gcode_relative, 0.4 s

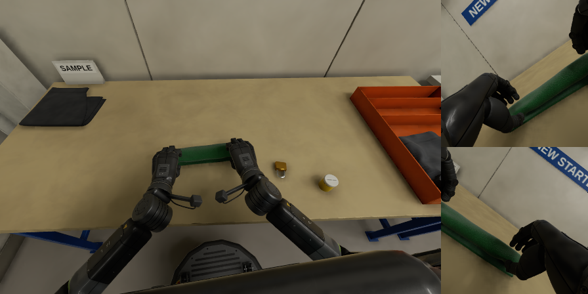R 426 -99 55, 60 10 -79, 79 8 61, 27, tips 15 26 124, 21 68 125, 4 68 125, -13 68 122, -28 70 109. L 424 87 53, 61 -11 -79, -79 8 -61, 27, tips 15 -26 124, 21 -67 125, 4 -68 125, -13 -68 122, -28 -70 109. Base. Head -8 52. Camera 78 -11 587, 58 -9 -81, -14 -99 0

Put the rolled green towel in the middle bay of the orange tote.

T1 G91 G1 X10.8 Y0.5 Z16.6 A0.0 B10.7 C-0.1 S26.5
T2 G91 G1 X10.9 Y0.5 Z17.0 A0.1 B11.0 C0.0 S27.3
